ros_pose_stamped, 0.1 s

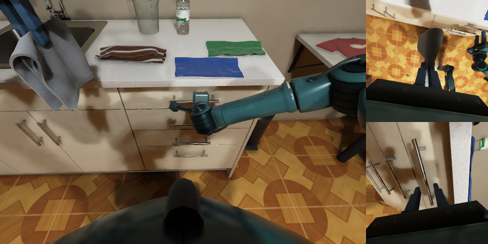R 596 -55 830, 87 0 -50, 50 0 87, 33. L 434 269 1136, 7 1 -100, -1 -100 -1, 9. Base. Head 0 48. Camera 108 0 1267, 67 0 -74, 0 -100 0
right_pose: {position: {x: 0.5961, y: -0.0554, z: 0.8296}, orientation: {x: 0.612, y: 0.611, z: 0.353, w: 0.356}}
right_gripper: {position: 0.0329}
left_pose: {position: {x: 0.4341, y: 0.2686, z: 1.1364}, orientation: {x: -0.999, y: 0.003, z: -0.034, w: 0.004}}
left_gripper: {position: 0.0086}
base: {forward: 0.0000, left: 0.0000, turn_left: 0.000}
head: {pan: 0.002, tilt: 0.838}

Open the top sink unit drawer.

right_pose: {position: {x: 0.6081, y: -0.0534, z: 0.8226}, orientation: {x: 0.613, y: 0.611, z: 0.354, w: 0.355}}
left_pose: {position: {x: 0.4341, y: 0.2687, z: 1.1363}, orientation: {x: -0.999, y: 0.000, z: -0.034, w: 0.004}}
left_gripper: {position: 0.0060}
base: {forward: 0.0002, left: 0.0000, turn_left: 0.000}
head: {pan: 0.002, tilt: 0.836}
